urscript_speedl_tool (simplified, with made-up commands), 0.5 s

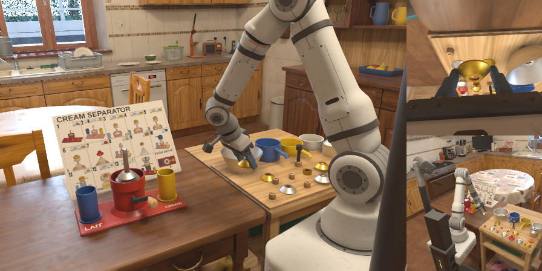R 132 451 1003, 43 86 27, -52 0 85, 57. Base. Camera 582, -1 33 94, 100 3 0

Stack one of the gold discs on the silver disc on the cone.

speedl(in_tool([0.148, 0.082, -0.173, 0.00, 0.00, 0.00]), a=5)
rq_move(140)
set_base([0.000, 0.000, 0.000])
